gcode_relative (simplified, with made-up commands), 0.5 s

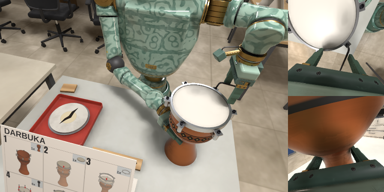R 486 222 129, 63 77 -10, 77 -63 0, 82. L 423 305 340, -1 0 -100, -100 -5 1, 80. Base. Camera 895 109 732, -68 -12 -72, -23 97 5

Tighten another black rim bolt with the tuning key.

T1 G91 G1 X0.0 Y0.0 Z0.0 A0.0 B0.0 C0.0 S71.6
T2 G91 G1 X-27.5 Y-20.2 Z-5.2 A-7.8 B-0.5 C0.0 S79.5
